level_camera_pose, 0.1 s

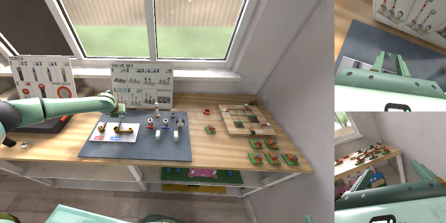R 553 565 -7, 37 7 93, 93 3 -37, 110. L -290 530 502, -5 86 51, 100 1 10, 33. Camera 595, 0 71 70, 100 0 0
R638641248537507593593503463110 L427632375495586551600501510033

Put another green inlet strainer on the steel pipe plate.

L427634376494586551599501510033
